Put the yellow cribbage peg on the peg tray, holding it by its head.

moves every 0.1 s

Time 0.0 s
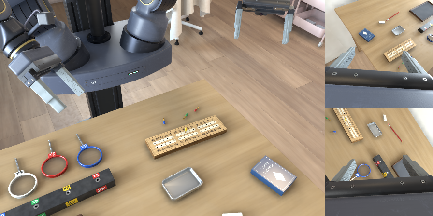C544 R455602363565568465495458410110e381513432 L566591409484563424402498519110e525513498

R499499501 L499499501500500500492
L494502499499499501500
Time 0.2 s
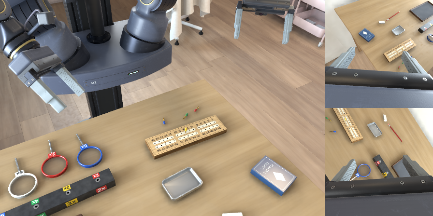C544 R455602363565568465495458410110e381513433 L566591409485562423402498518110e525513498

L486506494498497501479
L478510490498495501500
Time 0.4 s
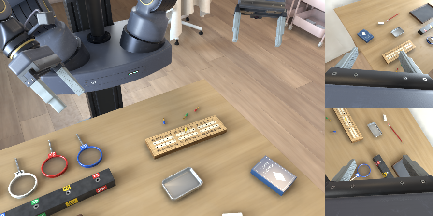C544 R455602363565568465495458410110e381513433 L562593407486561422401498516089e525513499

L471515487499493501477
L467519485500491500500
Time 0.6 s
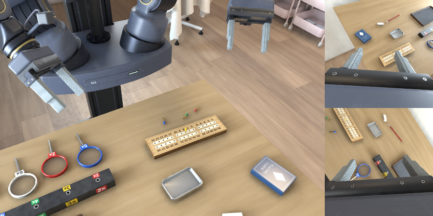C544 R455602363565568465495458410110e381513433 L555597403490561421401497510073e524513499

R500500500 L464521484502491498483
L464523485505493497500
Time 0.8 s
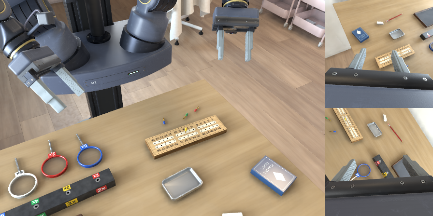C544 R455602363565568465495458410110e381513432 L547602400497563422400499503058e525513499

L465525485507494496484
L467526486509495495500
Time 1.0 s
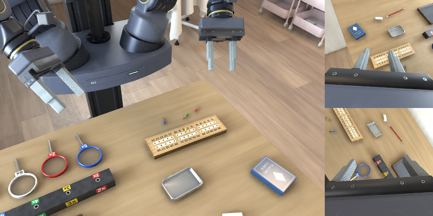C544 R455602363565568465495458410110e381513432 L540607396502567426400502499043e527513496

L467528487512495496485
L470529487513495497500
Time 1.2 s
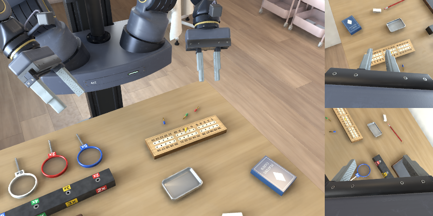C544 R455602363565568465495458410110e381513432 L533614393507574433400505495029e531514489

L473529487514496499495e519510456
L476529489515495501500
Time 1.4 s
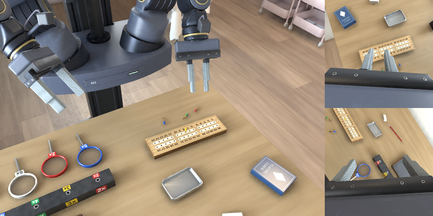C544 R455602363565568465495458410110e381513432 L527620390509581442400506493024e535516480

L479528491515495503500
L483526492514495504500
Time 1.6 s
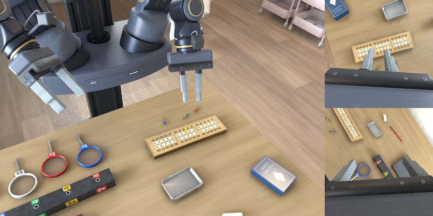C544 R455602363565568465495458410110e381513432 L523627388509587452401504490024e538519470

L488525494514494505500
L492522496512494504500
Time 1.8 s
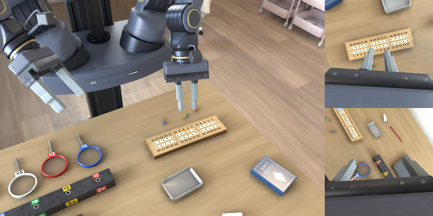C544 R455602363565568465495458410110e381513432 L520632387508592462401502485024e540523461

L496517497509495504500
L497512498507496503500
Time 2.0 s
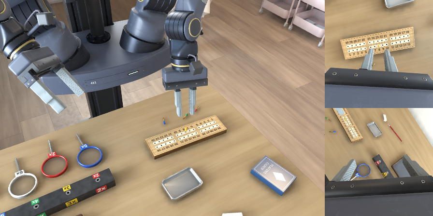C544 R455602363565568465495458410110e381513432 L520636386506595468402500482024e541526456

L499507499504497502500
L500504500502499501500
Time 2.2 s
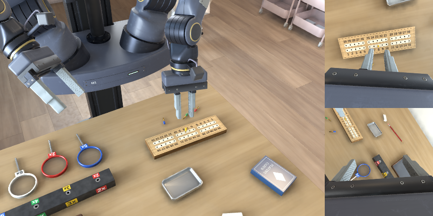C544 R455602363565568465495458410110e381513432 L519637386506596471402500480024e542527454

hold
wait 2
L500499501
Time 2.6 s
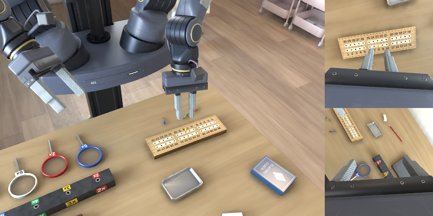C544 R455602363565568465495458410110e381513432 L520637386506596471402500480024e542528453

hold
L500498502
hold
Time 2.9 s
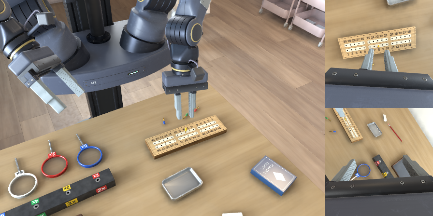C544 R455602363565568465495458410110e381513432 L520637386506596471402500480024e542528454

L500499501
hold
hold
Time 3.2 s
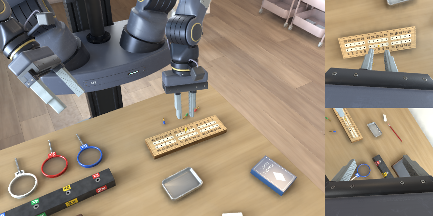C544 R455602363565568465495458410110e381513432 L520637386506596471402500480024e542528454

L501508498
L501517496
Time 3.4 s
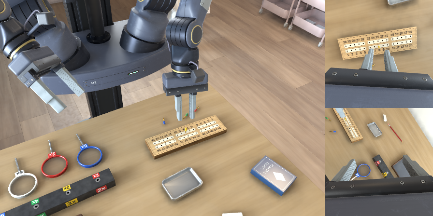C544 R455602363565568465495458410110e381513432 L520638385506596471402500480024e542528453

L501520495
L501518495
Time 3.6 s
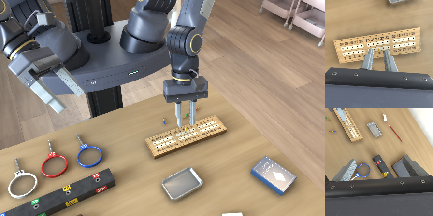C544 R455602363565568465495458410110e381513432 L520644384506596471402500480024e543531449

L500513496
L500508498
